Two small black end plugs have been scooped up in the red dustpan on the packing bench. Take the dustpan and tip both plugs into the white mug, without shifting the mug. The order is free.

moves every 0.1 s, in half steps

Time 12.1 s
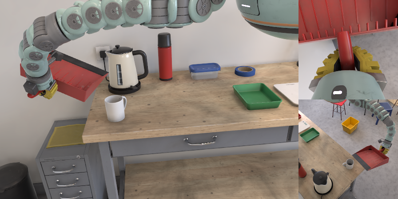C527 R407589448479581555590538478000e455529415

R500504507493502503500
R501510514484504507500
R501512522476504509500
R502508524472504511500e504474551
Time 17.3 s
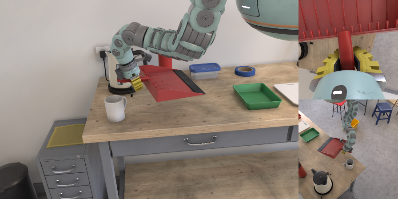C527 R481614505525595518535509407000e503561476

R587538550494520494500
R588542548494520494500
R583546548494518494500e527524516
R580550546496518495500e516528516
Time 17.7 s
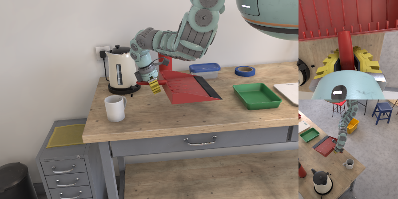C527 R499624515529595509522502402000e511565481

R573558541497516498500e504528516
R567566536498514496500e491530515
R551566528498510496500e481526516
R532560517500506496500e471516518
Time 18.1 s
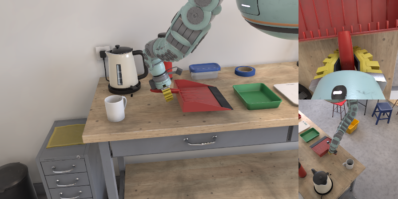C527 R513638522530595503512499401000e511571485

R520552510502504497500e469506521
R507540504e473500521
R498524503e480498521
R493508503e487496513
